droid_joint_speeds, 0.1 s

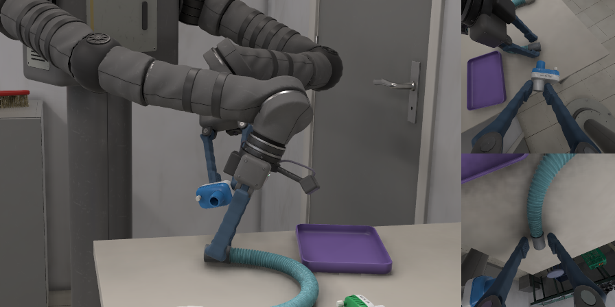R joints 72 3 -77 38 110 -131 42, 625 -145 829, -22 -31 -92, 65 -75 10, 43. L joints 63 26 -80 115 -163 89 -6, 513 -39 891, 43 -34 -83, -86 -44 -26, 24. Camera 1526 -897 1240, -74 63 -21, 65 76 2

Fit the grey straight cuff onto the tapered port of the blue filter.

[0.00, 0.00, 0.00, 0.00, 0.00, 0.00, 0.00, 0.65, 0.00, 0.00, 0.00, 0.00, 0.00, 0.00, 0.00, 1.00]
